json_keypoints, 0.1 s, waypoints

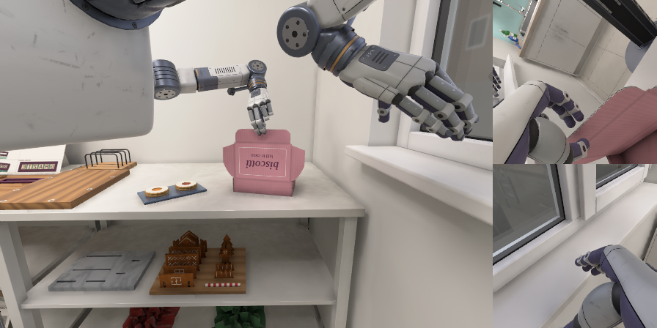R 392 -394 285, 58 -31 -75, -47 -88 0, 96, tips 15 -12 123, 21 106 124, 4 106 125, -13 107 122, -28 104 102. L 600 30 226, 12 -29 -95, 93 37 0, 23, tips 15 -29 124, 23 -67 125, 6 -66 125, -10 -40 66, -21 -39 59. Base. Camera -64 -407 305, 77 59 -24, 60 -80 -1
{"right": {"points": [321.5, -357.1, 374.5, 418.7, -342.8, 284.5, 364.6, -445.4, 284.5], "thumb": [14.9, -12.0, 123.1], "index": [21.1, 105.6, 124.2], "middle": [3.9, 106.3, 125.3], "ring": [-12.6, 106.7, 121.6], "little": [-28.1, 104.4, 102.2]}, "left": {"points": [585.6, 65.3, 340.1, 620.0, 37.8, 226.5, 580.5, 22.1, 226.3], "thumb": [15.3, -29.1, 123.9], "index": [23.3, -67.2, 125.0], "middle": [6.4, -66.0, 125.1], "ring": [-9.7, -40.2, 66.1], "little": [-21.4, -38.8, 59.3]}, "base": [0.0, 0.0, 0.000]}

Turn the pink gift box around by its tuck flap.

{"right": {"points": [321.6, -357.7, 374.6, 418.8, -343.4, 284.6, 364.7, -446.0, 284.6]}, "left": {"points": [586.4, 65.4, 330.7, 618.1, 35.7, 217.3, 583.3, 21.7, 217.4], "thumb": [15.2, -31.2, 123.6], "index": [23.3, -64.8, 125.0], "middle": [6.4, -62.6, 125.0], "ring": [-9.8, -40.2, 66.5], "little": [-21.2, -38.8, 59.3]}, "base": [0.2, -0.1, 0.000]}
